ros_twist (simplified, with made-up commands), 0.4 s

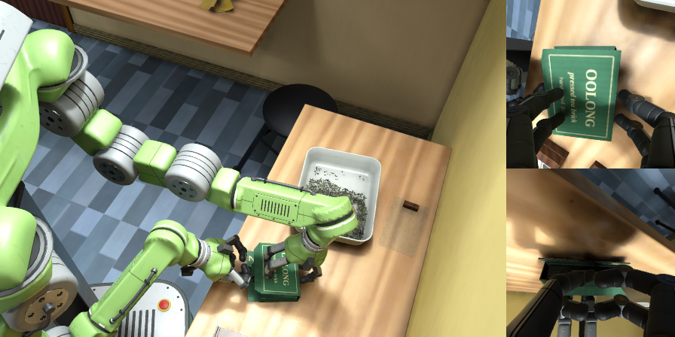R 428 -27 816, 65 8 -75, -12 99 0, 0, tips 1 0 147, 18 11 109, -18 11 108, -18 -11 108. L 523 -44 829, -33 2 -95, 94 -5 -33, 70, tips 18 43 147, 18 -43 147, -18 -43 146, -18 42 147. Base. Camera 410 -546 1907, 4 60 -80, 100 -8 0

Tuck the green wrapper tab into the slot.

right_twist: {linear: {x: 0.021, y: 0.000, z: 0.004}, angular: {x: 0.00, y: 0.00, z: 0.00}}
right_gripper: {position: 0.000}
right_thumb: {thumb_x: 0.000, thumb_y: 0.000, thumb_z: 0.000}
right_index: {index_x: 0.000, index_y: 0.000, index_z: 0.000}
right_middle: {middle_x: 0.000, middle_y: 0.000, middle_z: 0.000}
right_ring: {ring_x: 0.000, ring_y: 0.000, ring_z: 0.000}
left_twist: {linear: {x: 0.000, y: 0.000, z: 0.000}, angular: {x: 0.00, y: 0.00, z: 0.00}}
left_gripper: {position: 0.069}
left_thumb: {thumb_x: 0.000, thumb_y: 0.000, thumb_z: 0.000}
left_index: {index_x: 0.000, index_y: 0.000, index_z: 0.000}
left_middle: {middle_x: 0.000, middle_y: 0.000, middle_z: 0.000}
left_ring: {ring_x: 0.000, ring_y: 0.000, ring_z: 0.000}
cmd_vel: {linear: {x: 0.000, y: 0.000}, angular: {z: 0.000}}
